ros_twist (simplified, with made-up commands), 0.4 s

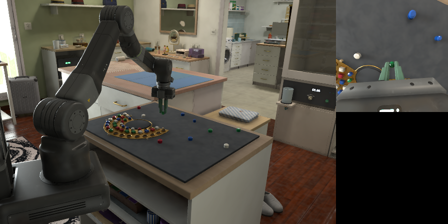R 553 390 70, 0 1 -100, 73 -68 0, 14. Base. Camera 40 -846 533, 38 86 -33, 92 -39 2

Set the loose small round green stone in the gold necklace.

twist: {linear: {x: -0.179, y: -0.117, z: -0.015}, angular: {x: -0.01, y: 0.00, z: -0.07}}
gripper: {position: 0.000}
cmd_vel: {linear: {x: 0.000, y: 0.000}, angular: {z: 0.000}}
